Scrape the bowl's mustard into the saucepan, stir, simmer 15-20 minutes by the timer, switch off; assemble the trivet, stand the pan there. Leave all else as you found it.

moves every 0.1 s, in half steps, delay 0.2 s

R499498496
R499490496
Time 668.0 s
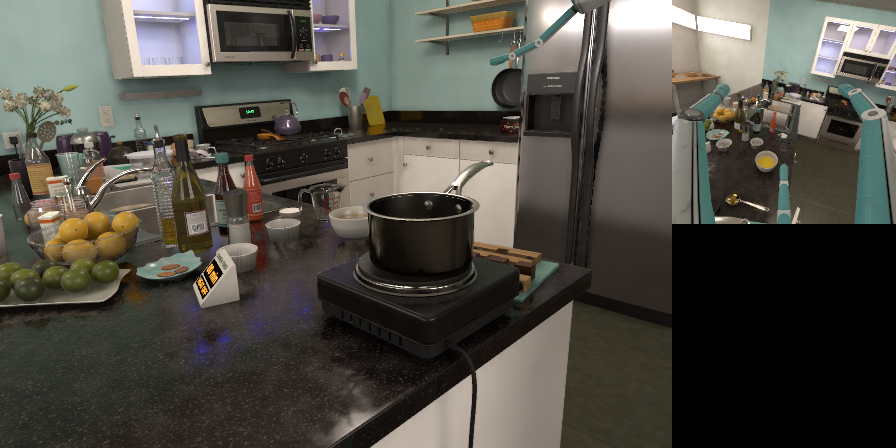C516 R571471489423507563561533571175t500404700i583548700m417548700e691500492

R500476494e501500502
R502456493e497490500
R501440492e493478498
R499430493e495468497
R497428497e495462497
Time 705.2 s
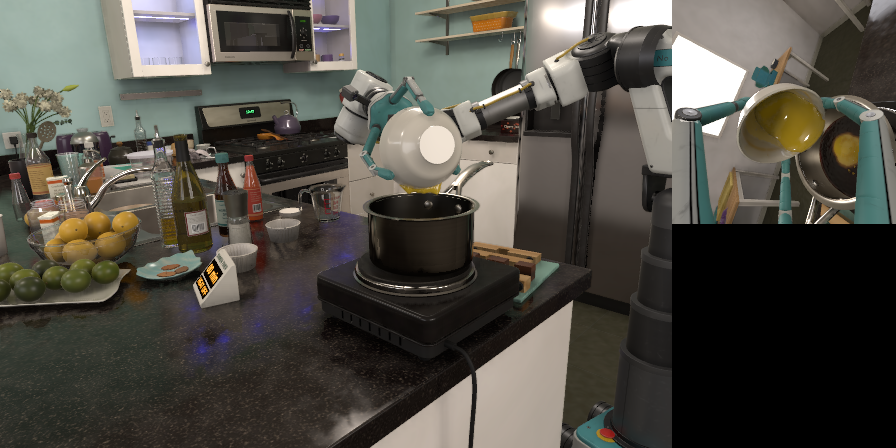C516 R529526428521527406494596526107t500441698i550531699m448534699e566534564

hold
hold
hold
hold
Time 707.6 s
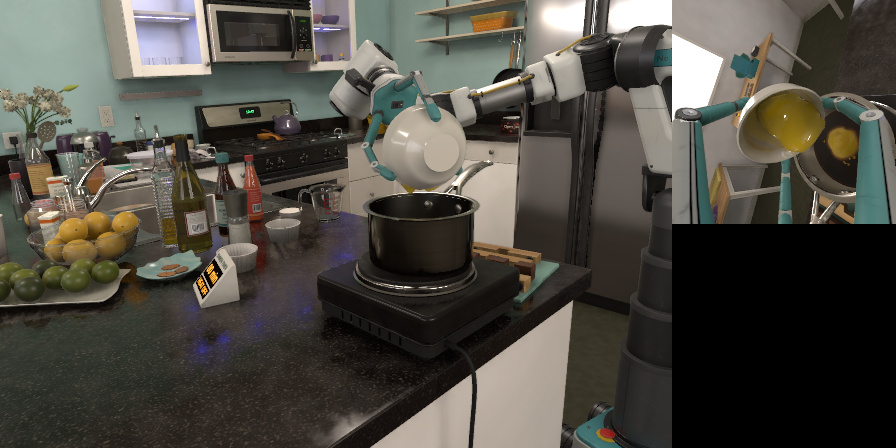C516 R530526425519546413490589545107t500441698i550531699m448534699e561522560

R498502520455500491500
R498502520457500490500
R501500510474500495500
R504496498500500500500
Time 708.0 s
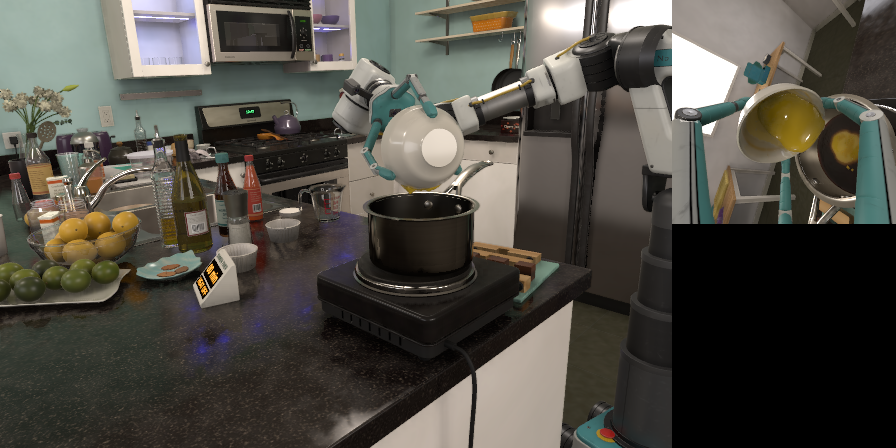C516 R530526428521528406494596527107t500441698i550531699m448534699e567535564

R507490487523500506500
R508490481539500508500
R508490479547500511500
R506492480543502510500
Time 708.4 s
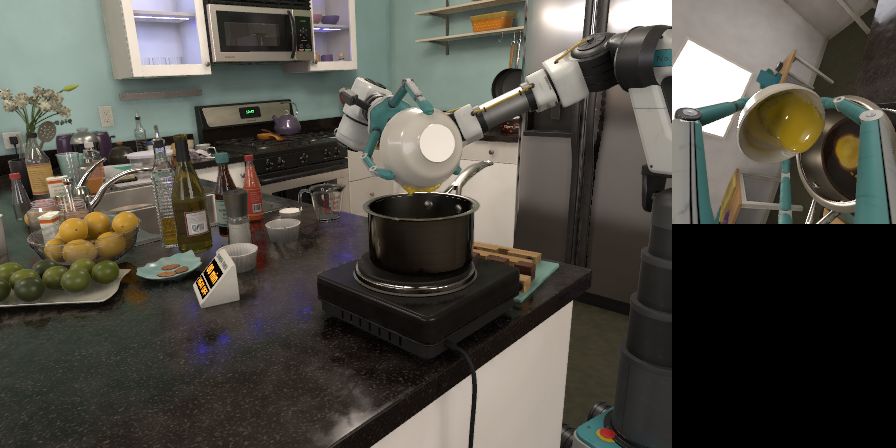C516 R530526427521527406494596527107t500441698i550531699m448534699e565532563

R505494492521502506500
R502498504496502500500
R500500516473500493500
R498502520459500490500
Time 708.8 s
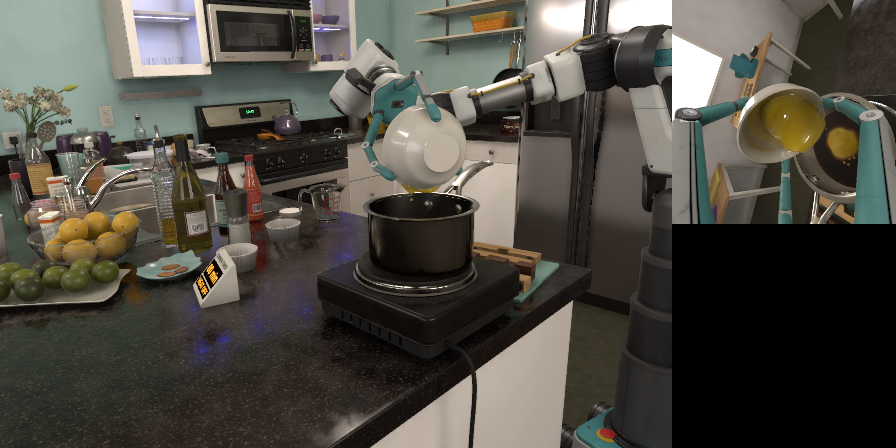C516 R530526425519546413490589545107t500441698i550531699m448534699e561523560

R498502522453500489500
R498502518457500492500
R501498508480500496500
R504496496506500503500
